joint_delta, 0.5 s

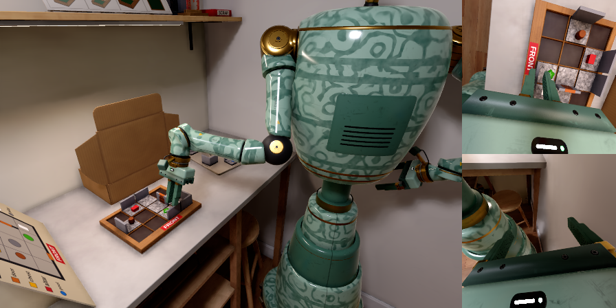R joints -61 31 -4 116 121 -28 51, 112 -198 878, 55 65 -53, 83 -48 27, 110. L joints -31 -9 89 108 50 -109 103, -190 545 899, -31 15 -94, 44 90 0, 17. Torso joints 462. Base. Camera -834 234 1411, 88 16 -45, 17 -98 -1

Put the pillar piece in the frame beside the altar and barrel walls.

R499501500502499501501500 L497514370605522423591500 B500500500
